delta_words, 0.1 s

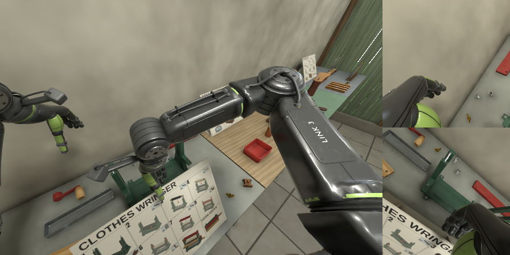R -101 405 192, 25 91 -33, -55 41 73, 40, tips 15 19 124, 21 74 125, 4 75 125, -12 75 122, -27 77 109. L -380 298 317, 0 100 0, 25 0 -97, 96, tips 15 12 123, 21 -106 124, 4 -106 125, -13 -107 122, -28 -104 102. Base. Head -14 40. Camera 670, 0 64 77, 100 0 0

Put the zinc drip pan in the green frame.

R down 8 tipaway 0 open 1t500500500i500500500m500501500r500500500l500500500 L right 0 B500500500
